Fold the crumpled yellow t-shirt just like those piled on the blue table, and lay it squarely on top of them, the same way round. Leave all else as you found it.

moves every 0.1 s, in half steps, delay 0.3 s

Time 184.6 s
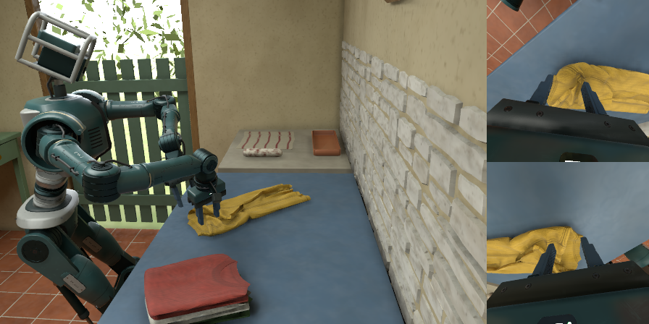C519 R472646546498597525422514439049e416588484 L453647580523597492578487561055e424578656

R500538500500500500497 L499538498
R500548500 L499548498
R500546500 L499546498499500498497
R498546501 L499546498
R499544503 L499544498500500500500e499518492
R501528502 L499528498
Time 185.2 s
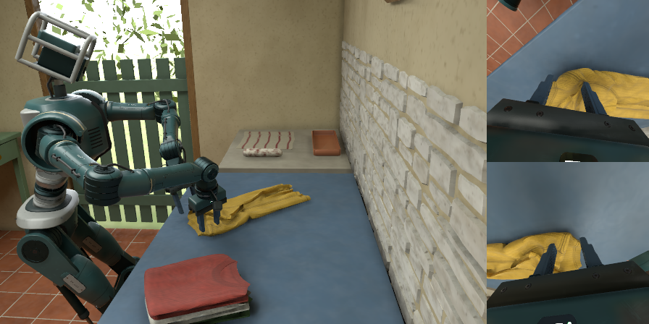C519 R472653547498597525422514439046e416591484 L453653580523597492578487561055e424581656

hold
hold
R503506503500500500491 L503508503500500500490
R506506504500500500482 L509508505502500499480
R512504508 L512506508
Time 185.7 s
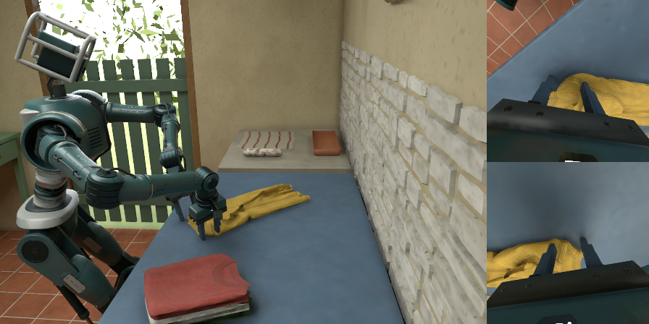C519 R472660547498597524422514439046e417593485 L452660580523597492578486561051e424585654

R513502510502500499484 L520504516501498497477
R513502510 L517504515
R510500509501500497490 L514502512500500500490
R509500507 L512500508502500499490
R509500505500500500495 L512500508502500499492
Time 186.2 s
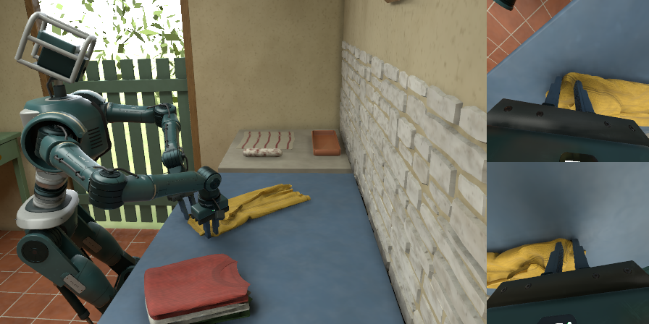C519 R473661548497597524422513439019e418594487 L454661581523597492578486561025e424585655

R509500507 L510502509500500500495
R507502506 L510500509
R506502504
hold
R502502499500500500490
